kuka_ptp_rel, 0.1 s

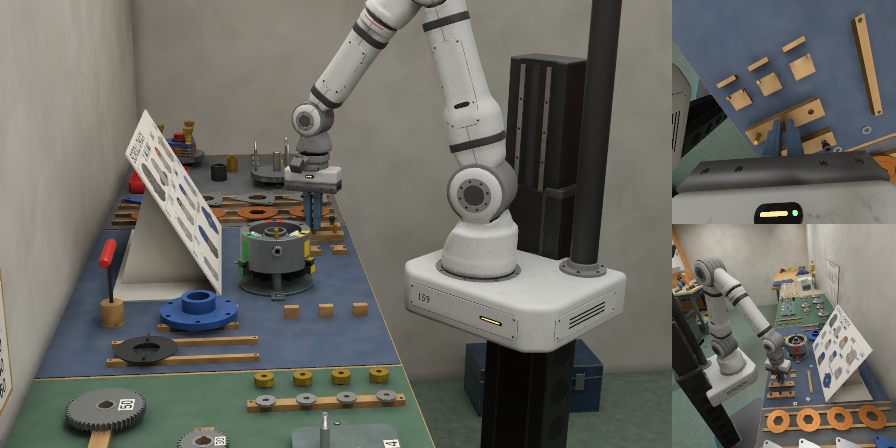R joints 69 11 134 0 35 -99, 187 -334 40, 0 0 -100, 50 -87 0, 6. Torso joints 439. Base. Camera 1477 1013 611, -68 -67 -29, -71 71 1

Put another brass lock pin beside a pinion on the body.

PTP_REL {A1 -0.07, A2 -0.82, A3 -0.21, A4 0.00, A5 1.01, A6 0.07}
GRIP(0.3)
